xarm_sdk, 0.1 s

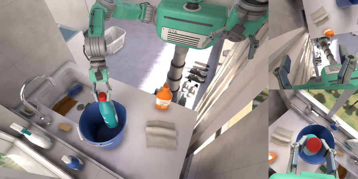R 748 -200 418, 52 26 -81, 45 -90 0, 33. L 524 185 620, 0 0 -100, 0 -100 0, 116. Camera 986 92 947, -51 -28 -81, -43 90 -5
right.set_servo_cartesian([748.2, -199.6, 417.7, -179.7, -35.9, 26.3])
right.set_gripper_position(242)
left.set_servo_cartesian([524.5, 185.1, 619.9, -179.9, 0.2, 0.0])
left.set_gripper_position(850)

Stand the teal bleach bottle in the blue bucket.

right.set_servo_cartesian([747.1, -200.7, 362.1, -179.7, -35.9, 26.4])
right.set_gripper_position(2)
left.set_servo_cartesian([523.2, 185.2, 620.3, -179.9, 0.1, 0.0])
